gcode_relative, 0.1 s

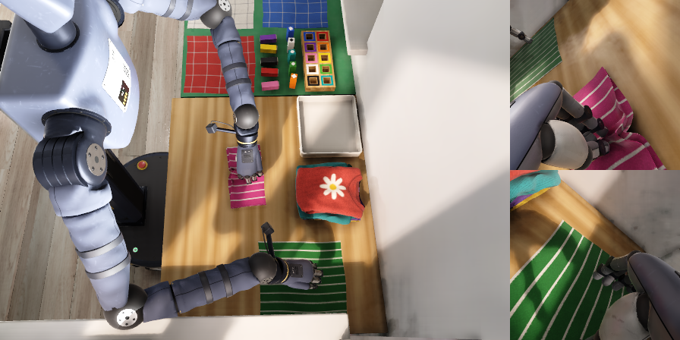R 534 -378 816, 0 0 -100, 100 0 0, 84, tips 15 -2 125, 21 96 126, 4 96 125, -13 97 122, -28 96 107. L 391 -67 778, 1 0 -100, -3 100 0, 0, tips 15 -36 125, 22 -51 126, 3 -51 126, -12 -47 122, -28 -49 109. Base. Camera 403 -534 1985, 2 37 -93, 100 -3 1

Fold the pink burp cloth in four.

T1 G91 G1 X0.0 Y0.0 Z0.0 A0.0 B0.0 C0.0 S83.2
T2 G91 G1 X0.0 Y-0.1 Z3.9 A0.0 B0.0 C0.0 S0.0
